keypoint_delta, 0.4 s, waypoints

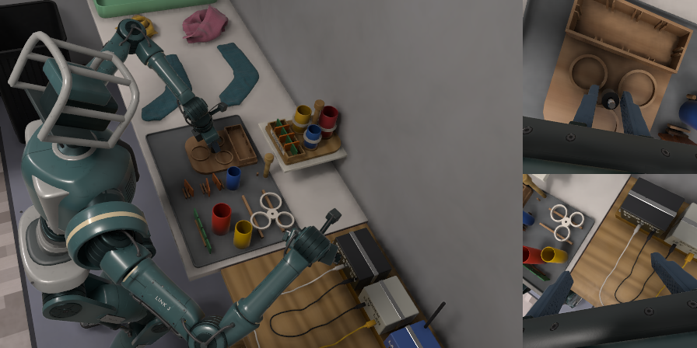R 249 1089 651, 19 86 47, 92 1 -40, 110. L -10 1321 1173, 31 94 16, 47 0 -88, 32. Base. Camera 1369, 9 78 62, 99 -11 0

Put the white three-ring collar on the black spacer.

R500500500 L510445489520499455488499540 B500500500
